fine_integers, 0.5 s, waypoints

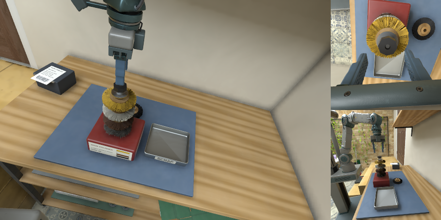R 433 -266 336, 0 0 -100, 100 3 0, 60. Camera 51 -317 605, 70 -16 -70, -1 -98 22
43321,-26611,33562,-21835,-22517,18,5980

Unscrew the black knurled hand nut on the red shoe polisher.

43541,-26173,28777,-19598,-24512,17,5980
